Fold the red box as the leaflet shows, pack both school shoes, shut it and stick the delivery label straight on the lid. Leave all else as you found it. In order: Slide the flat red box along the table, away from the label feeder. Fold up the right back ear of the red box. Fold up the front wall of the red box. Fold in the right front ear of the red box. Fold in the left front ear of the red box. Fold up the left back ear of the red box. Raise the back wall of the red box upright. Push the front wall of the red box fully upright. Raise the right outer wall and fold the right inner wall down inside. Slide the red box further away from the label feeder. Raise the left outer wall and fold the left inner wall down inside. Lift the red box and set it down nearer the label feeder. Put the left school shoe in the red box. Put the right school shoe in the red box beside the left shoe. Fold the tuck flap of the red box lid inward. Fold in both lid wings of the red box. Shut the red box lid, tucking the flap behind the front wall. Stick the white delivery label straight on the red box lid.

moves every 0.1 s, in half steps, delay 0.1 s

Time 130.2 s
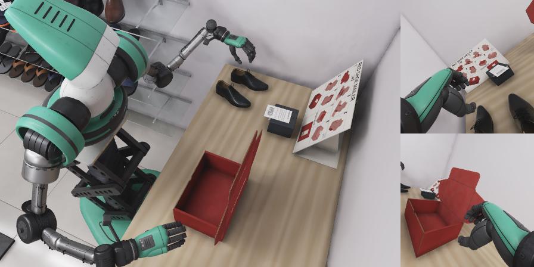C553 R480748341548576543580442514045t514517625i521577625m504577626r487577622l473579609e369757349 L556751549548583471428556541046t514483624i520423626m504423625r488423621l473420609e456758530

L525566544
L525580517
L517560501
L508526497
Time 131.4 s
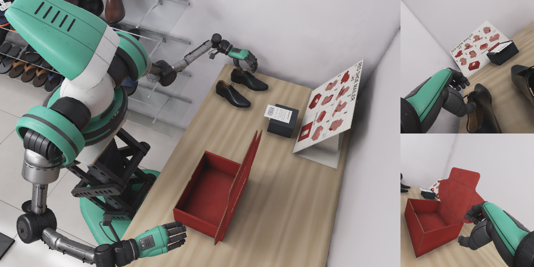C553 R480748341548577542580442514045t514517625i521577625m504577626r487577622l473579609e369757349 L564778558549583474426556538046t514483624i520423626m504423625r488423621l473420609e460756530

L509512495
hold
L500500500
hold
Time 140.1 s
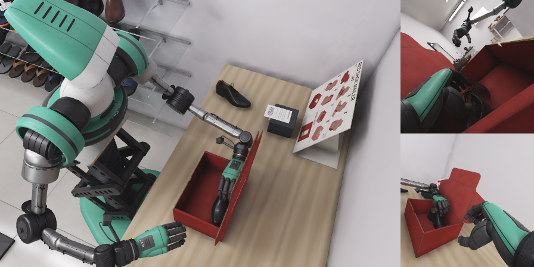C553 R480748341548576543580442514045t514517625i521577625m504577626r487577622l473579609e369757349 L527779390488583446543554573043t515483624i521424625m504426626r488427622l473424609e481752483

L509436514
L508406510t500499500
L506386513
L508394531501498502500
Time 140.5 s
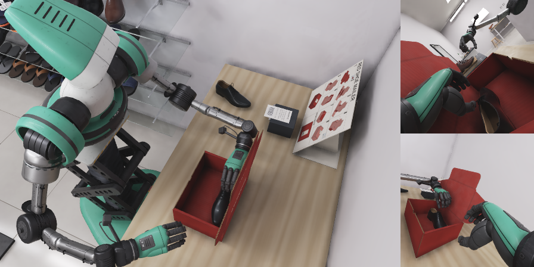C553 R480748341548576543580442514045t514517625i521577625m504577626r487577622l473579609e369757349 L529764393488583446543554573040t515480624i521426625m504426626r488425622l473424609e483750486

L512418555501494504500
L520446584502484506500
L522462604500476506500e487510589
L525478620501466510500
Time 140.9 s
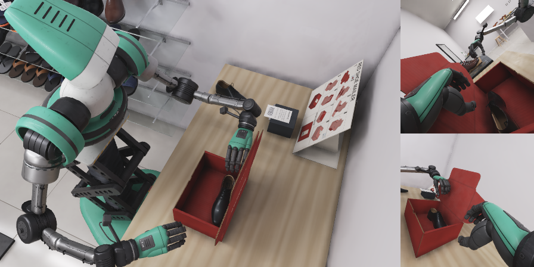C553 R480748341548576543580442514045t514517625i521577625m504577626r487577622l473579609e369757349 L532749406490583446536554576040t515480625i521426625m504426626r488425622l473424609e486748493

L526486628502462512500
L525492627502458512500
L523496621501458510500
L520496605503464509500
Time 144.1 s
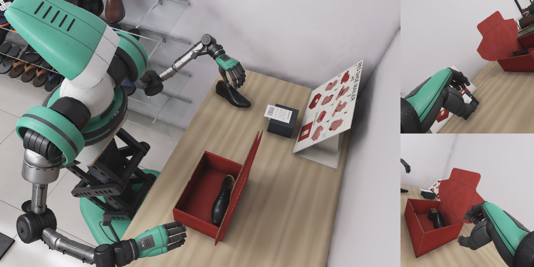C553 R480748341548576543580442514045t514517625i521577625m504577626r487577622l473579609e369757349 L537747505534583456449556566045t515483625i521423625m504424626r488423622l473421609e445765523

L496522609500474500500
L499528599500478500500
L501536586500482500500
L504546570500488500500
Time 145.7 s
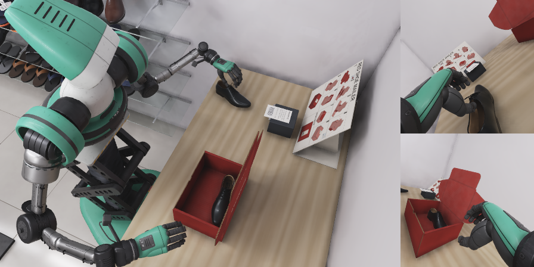C553 R480748341548577542580442514045t514517625i521577625m504577626r487577622l473579609e369757349 L542777532542583464436556553045t515483625i521423625m504424626r488423622l473421609e439767522

L511528490
hold
L503504497
hold
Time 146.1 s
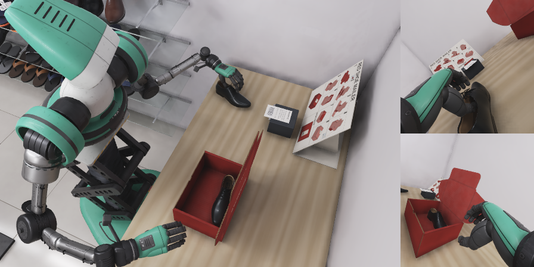C553 R480748341548577542580442514045t514517625i521577625m504577626r487577622l473579609e369757349 L543782531543583464436556553045t515483625i521423625m504424626r488423622l473421609e440767520

hold
L500502500t500494500i500505500m500506500r500505500l500506500
L502504499
L502504499t500494500i500505500m500506500r500505500l500506500
Lt500495500i500505500m500506500r500505500l500506500e506502494
Lt500495500i500505500m500506500r500505500l500506500
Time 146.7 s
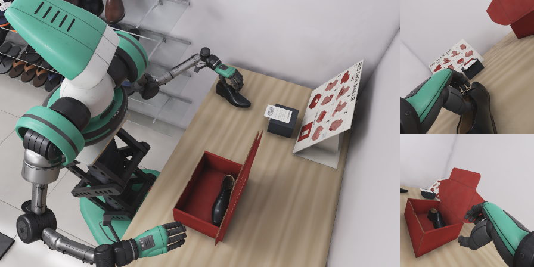C553 R480748341548577543580442514045t514517625i521577625m504577626r487577622l473579609e369757349 L544782530543583464436556553034t515478625i521428625m504429626r488427622l473427609e440767520

Lt500495500i500505500m500506500r500505500l500505500
Lt500495500i500505500m500506500r500505500l500505500
Lt499495500i500505500m500506500r500505500l500504500
Lt499495500i500505500m500506500r500505500l500504500
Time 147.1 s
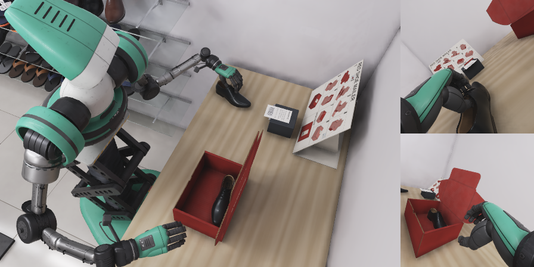C553 R480748341548576543580442514045t514517625i521577625m504577626r487577622l473579609e369757349 L544782530543583464436556553022t516472625i521434625m504437626r488434622l473433609e440768519

Lt500495500i500505500m500506500r500505500l500504500
Lt500494500i500505500m500501499r500505500l500504500
Lt500494500i500505500r500505500l500504500
Lt500496500i500501500r500505500l500504500
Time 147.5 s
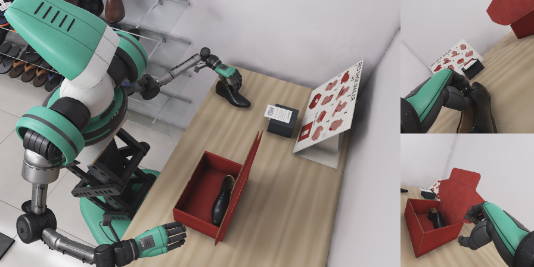C553 R480748341548576543580442514045t514517625i521577625m504577626r487577622l473579609e369757349 L544782530543583464436556553010t515466625i521440626m503442626r488440622l473439609e440767519

Lt501494497i500504498m501504499r500506500l500506500
Lt501487495i499508497m501506499r500505500
Lt502483493i499511496m501508498
Lt501486495
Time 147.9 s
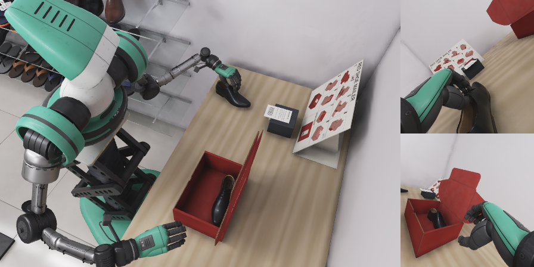C553 R480748341548577542580442514045t514517625i521577625m504577626r487577622l473579609e369757349 L544782531543583464436556553006t515462624i521441625m504442626r488447622l473445609e440768519

L498494501t501488496m500508497
L497480499t501489496
L496462495
L497446491
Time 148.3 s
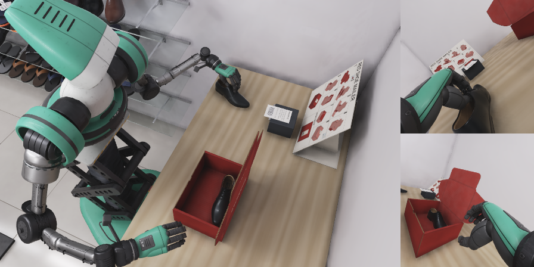C553 R480748341548577543580442514045t514517625i521577625m504577626r487577622l473579609e369757349 L544781530543583464436556553002t515460623i521443625m504444625r488448622l473446609e440768519

L496430482
L497414473
L497408467
L497412467
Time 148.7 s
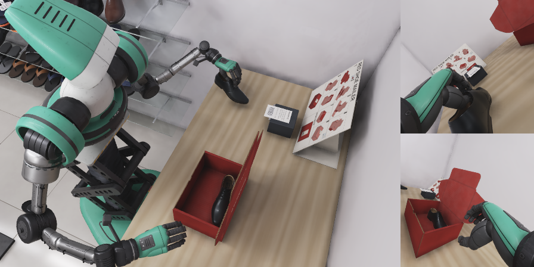C553 R480748341548577542580442514045t514517625i521577625m504577626r487577622l473579609e369757349 L543768527543583464436556553001t515460623i521443625m504445625r488448622l473446609e440767521

L496436476
L498466488
hold
hold
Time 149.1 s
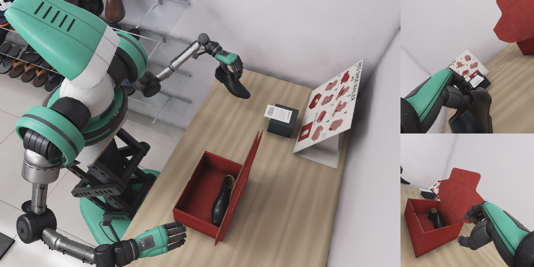C553 R480748341548577543580442514045t514517625i521577625m504577626r487577622l473579609e369757349 L542755522543583464436556553001t515460623i521443625m504446625r488448622l473446609e442766522

hold
hold
L498492461500514500500
L499486420500526500500
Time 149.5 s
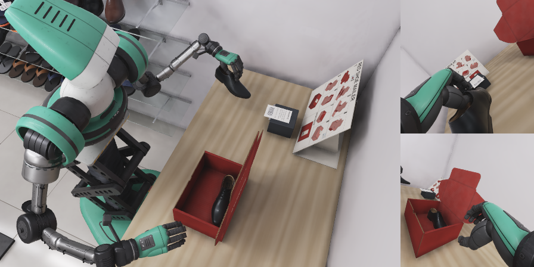C553 R480748341548577542580442514045t514517625i521577625m504577626r487577622l473579609e369757349 L542755522543583464436556553001t515460623i521443625m504445625r488448622l473446609e442766522

L501480390502536499500
L503478381502538499500e537496490
L503476375500542500500e546494487
L501476369500544500500e554490484
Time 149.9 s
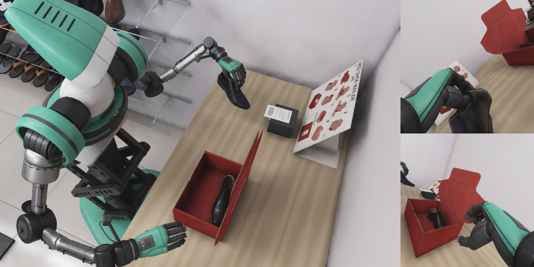C553 R480748341548577542580442514045t514517625i521577625m504577626r487577622l473579609e369757349 L542752503534583457449555566000t516460623i521444625m504446625r488448622l473446609e446766521

L499476365500546500500e558488483
L498474361500546500500t500488496i500508497m501505497r500501500l500501500e564484477
L494476361501546502500e565484468
L490478362501544502500
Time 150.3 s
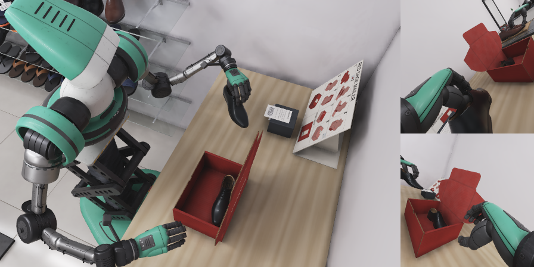C553 R480748341548577542580442514045t514517625i521577625m504577626r487577622l473579609e369757349 L542748475519584449472555579000t516460623i521444625m504446625r488448622l473446609e458763517

L483480367498542501500
L475482369498540501500
L465484375498540501500
L453484377500542500500
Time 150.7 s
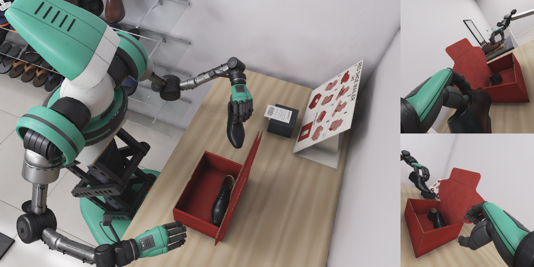C553 R480748341548577542580442514045t514517625i521577625m504577626r487577622l473579609e369757349 L538744448502584446496554584001t515460623i521444625m504446625r488449622l473447609e470760509

L439482379497542499500
L427482381497542499500e519492430
L420490387498540501500
L420498394500534500500e508494449
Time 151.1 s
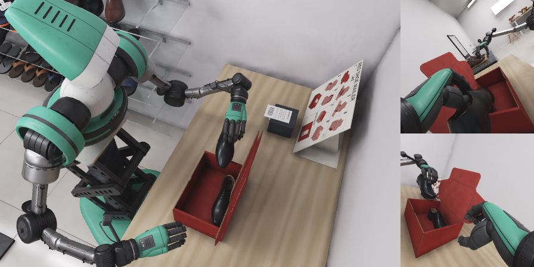C553 R480748341548577542580442514045t514517625i521577625m504577626r487577622l473579609e369757349 L526741424487584447520554581001t515460623i521444625m504446625r488449622l473447609e476757497

L429520406500524500500e497500473
L441544418498514501500e487510485
L458586438498506501500e479518507
L474616454e470524512
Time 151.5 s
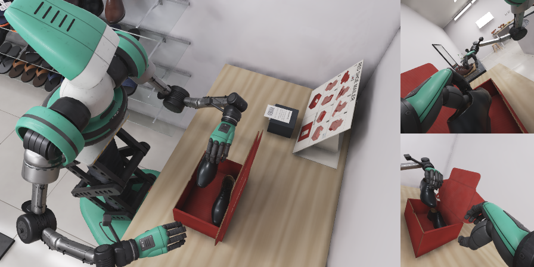C553 R480748341548577542580442514045t514517625i521577625m504577626r487577622l473579609e369757349 L511745404477584451535554576000t515460623i521444625m505446624r488449622l473447609e476757489

L489620472
L494602483
L498582494
L498566501
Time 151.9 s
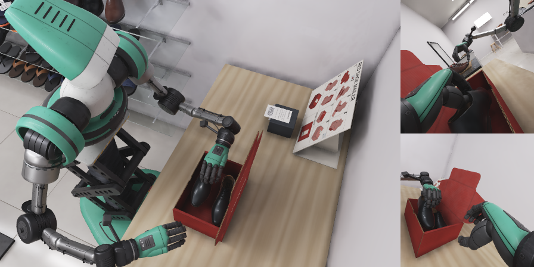C553 R480748341548577542580442514045t514517625i521577625m504577626r487577622l473579609e369757349 L507767397477584451536554576001t515460623i521444625m505446624r488449622l473447609e470761490

L501548504
L501536504
L501524502
L498518501e503498508
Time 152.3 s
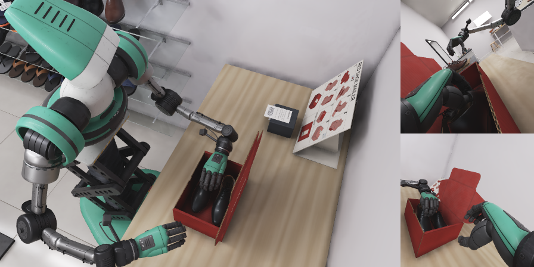C553 R480748341548577542580442514045t514517625i521577625m504577626r487577622l473579609e369757349 L507778397477584451536555576001t515460623i521444625m505446624r488449622l473447609e467763491

Le505498509
L501506502
Lt501488496m500507497
hold
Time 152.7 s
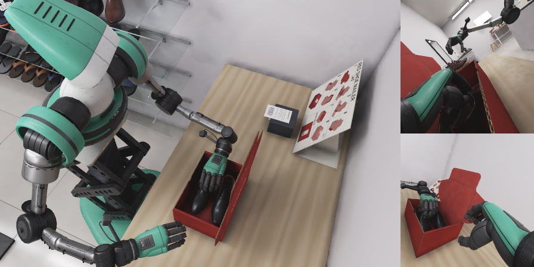C553 R480748341548577543580442514045t514517625i521577625m504577626r487577622l473579609e369757349 L507780397477584450536555576001t515461624i521444625m504445624r488449622l473447609e468763492

hold
L499504498t500494498i500504499m500503499
L499506498t500499500i500500501m501500500
Lt500501500i500499500m500499500r500499500l500499500
Lt500501500i500498500m500498500r500498500l500498500
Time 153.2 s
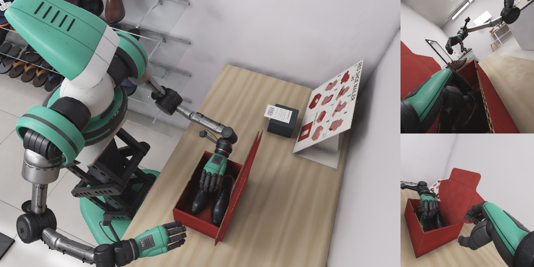C553 R480748341548577542580442514045t514517625i521577625m504577626r487577622l473579609e369757349 L507781397477584450536555576004t515463624i521443625m504445625r488449622l473447609e468763492

Lt500501499i500498499m500497500r500497500l500497500
Lt500501500i500497500m500497500r500496500l500496500
Lt500509500i500490500m500490500r500489500l500489500
L501498502t500517500i500486501m500486501r500484500l498484501
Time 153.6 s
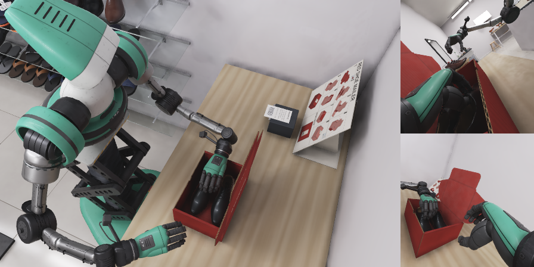C553 R480748341548577543580442514045t514517625i521577625m504577626r487577622l473579609e369757349 L507782397477584451536554576010t515465624i521440625m504441625r488445622l473443609e468763492

L503492508t500519499i500488500m500486500r500488500l500487501
L507484515m500492500r500490500l500489500
L509474520t500503500r500493500
L509460522t500497501
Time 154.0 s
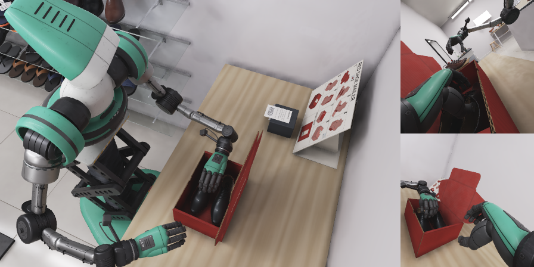C553 R480748341548576543580442514045t514517625i521577625m504577626r487577622l473579609e369757349 L508780399477584451536554576043t515484623i521426625m504427625r488429622l473426610e468763492

L508426518
L504396511
L510384518
L520394534500498500500
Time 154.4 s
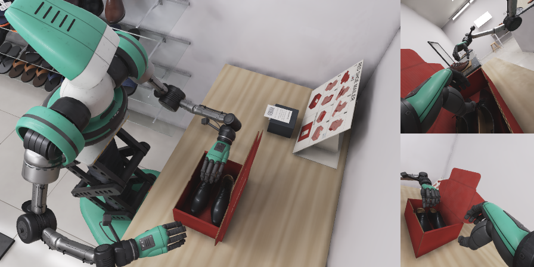C553 R480748341548576543580442514045t514517625i521577625m504577626r487577622l473579609e369757349 L509764402477584451536554576040t515481625i521426625m504426625r488426622l472424609e471761495

L540418558500490500500
L557444582501480502500
L569468601501468502500
L575480612500460500500
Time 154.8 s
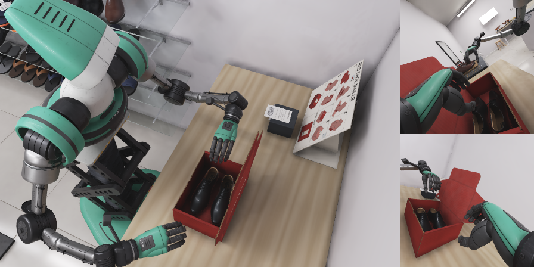C553 R480748341548576543580442514045t514517625i521577625m504577626r487577622l473579609e369757349 L518748415482584449528554579040t515481625i521426625m504426625r488425622l472424609e476757500

L578490615500456500500
L576494609500454500500
L568498596500460500500
L556496578500468500500
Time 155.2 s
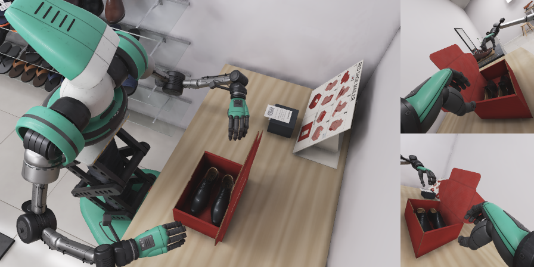C553 R480748341548576543580442514045t514517625i521577625m504577626r487577622l473579609e369757349 L535746437498584445502555584040t515481625i521426625m504426625r488425622l472424609e473756514

L533498548502480499500
hold
hold
hold
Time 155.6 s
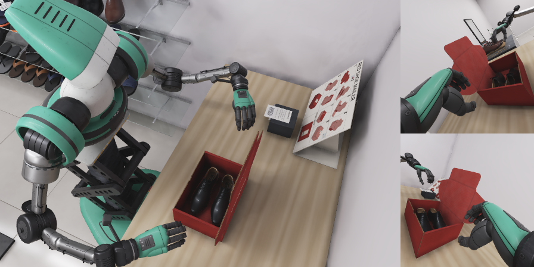C553 R480748341548576543580442514045t514517625i521577625m504577626r487577622l473579609e369757349 L541746446505584446493554584040t515481625i521426625m504426625r488425622l472424609e470756519

hold
B499500500
B491496499
B477491497
B463485495
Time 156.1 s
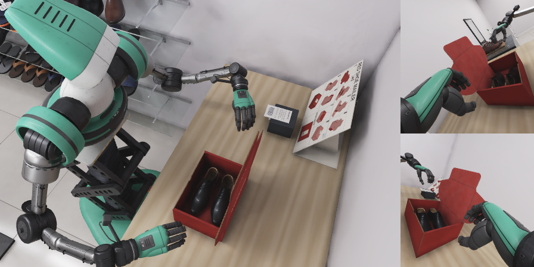C553 R479748341548577542580442514045t514517625i521577625m504577626r487577622l473579609e368757349 L540746445505584446493554584040t515481625i521426625m504426625r488425622l472424609e469756519

B457483494
B459483495
B470488497
B486494499
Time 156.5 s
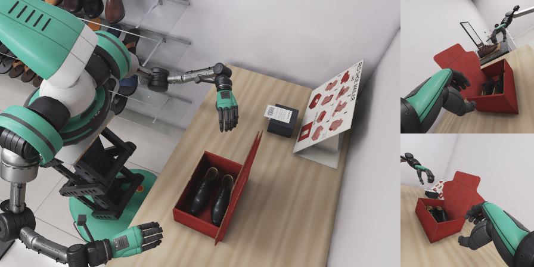C553 R459747340549576542580441513045t514517625i521577625m504577626r487577622l473579609e349757350 L521745444504584446494554584040t515481625i521426625m504426625r488425622l472424609e454756518

hold
hold
hold
hold
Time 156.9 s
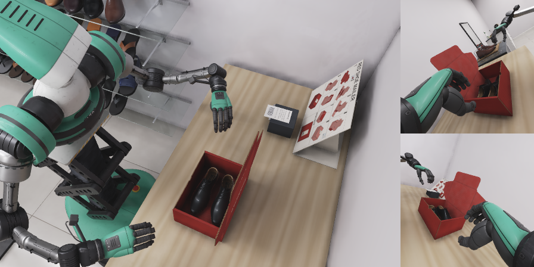C553 R457748340549577542580442513045t514517625i521577625m504577626r487577622l473579609e345757351 L520746444504584446494554584040t515481625i521426625m504426625r488425622l472424609e450756518

hold
hold
hold
hold
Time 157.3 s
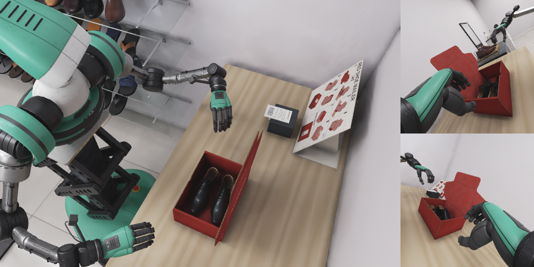C553 R456748340549576542580442513045t514517625i521577625m504577626r487577622l473579609e345757351 L518745444504584446494554584040t515481625i521426625m504426625r488425622l472424609e450756518

hold
hold
R520472515496510499500t501502500i500499500m500498500r500495500l500496500 L520488504497490516500t500498499r500502500l500502500
R542446530494520500500t501509498i500496499m500497499 L545478508492478532500t500493499i499502500m500501500
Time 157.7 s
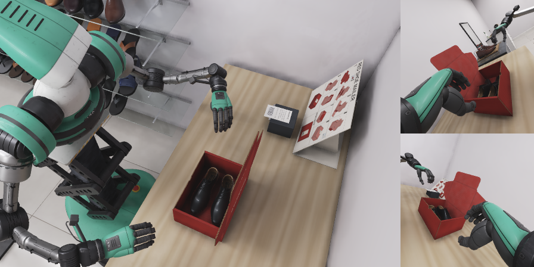C553 R456748340549576542580442513045t514517625i521577625m504577626r487577622l473579609e345757351 L519746444504584446494554584040t515481625i521426625m504426625r488425622l472424609e450756518

R557424544489526499500t500503500i500498500m500497500r500498500l500498500 L561472513488470546500t500498500i500501500
R561420549489530497500t500505499i500498500m500498499r500499500l500499500 L565472512487468551500t500497500i500501500
R565412550489532497500t501512497i500494499m500496499e560482465 L568470509487466551500t501491498i500505499m500503499
R567410549489534497500t500501500i500499500m500499500e589486470 L568470507487466551500t500499500i500500501m500500501
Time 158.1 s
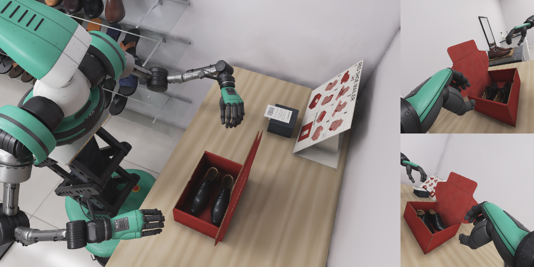C553 R466735347554579529582442503038t515522624i521574625m504574625r487574622l473576609e350754345 L529741446491579440464554576035t515477624i521427625m504427625r488427622l473425609e456752516

R573408549487534498500t500506499i500497500m500498500e618486480 L568474503487466551500t499504501i500500501m500500501
R578410550487534498500t499493502i500502501m500500501 L568478496485466551500
R582414549487532500500 L570480487486464553500
R585422548491532503500t500494501 L570484483487464555500t500501500
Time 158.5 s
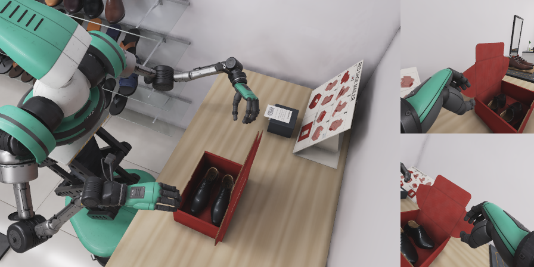C553 R481717357559580509581442490029t515528623i521571625m504572625r487573622l473575609e372750341 L542735446479567429431541560034t515477624i521428626m504428626r488427622l473425609e462747512

R593430545492530507500 L571484479486464553500
R601436542493528511500 L566486478485466551500
R613442541495528516500 L557488481487470544500
R621448540496526520500 L547490484491476537500
